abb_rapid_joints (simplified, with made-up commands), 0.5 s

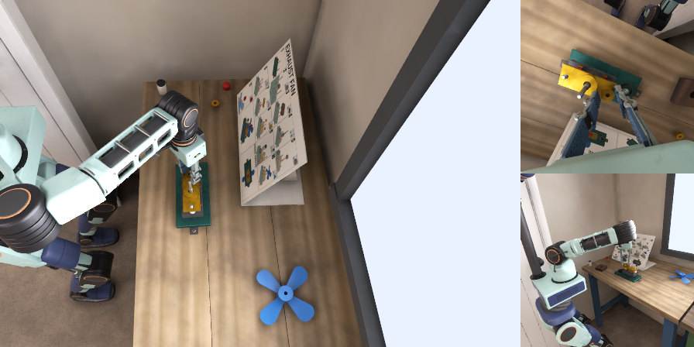R joints 57 75 88 107 104 -83 -169, 504 -32 113, 0 0 -100, -61 79 0, 34. Torso joints 356. Base. Camera 568 -545 1058, 12 46 -88, 99 -11 8
MoveAbsJ [56.8,74.5,87.6,106.7,104.0,-83.4,-169.0], v10, fine, tool0;
g_MoveTo 33.7;
Set_torso [355.8];
Set_base [0.0,0.0,0.0];

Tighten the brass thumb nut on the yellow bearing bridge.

MoveAbsJ [56.8,74.5,87.5,106.9,104.1,-83.3,-168.4], v10, fine, tool0;
g_MoveTo 23.7;
Set_base [0.0,-0.2,0.0];
